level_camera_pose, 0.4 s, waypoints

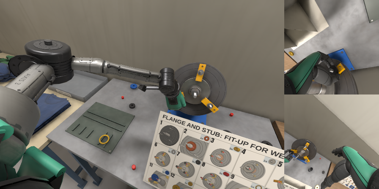R 337 -19 267, 0 100 0, 43 0 90, 96, tips 15 -12 123, 21 106 124, 4 106 125, -13 107 122, -28 104 102. L 153 398 444, 38 42 82, -15 -85 51, 33, tips 26 -23 124, 23 -71 125, 5 -70 126, -10 -43 56, -22 -42 51. Base. Head 26 39. Camera 575, -1 65 76, 100 1 0
R584495317500600500543500590096t500500500i500500500m500500500r500500500l500500500 L538600361538542582485415551033t500500500i500500500m500500500r500500500l500500500 B500500500 E500500

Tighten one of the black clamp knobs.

L538600361538542582485415550052t492510500i500491500m501489499r500502506l501502505
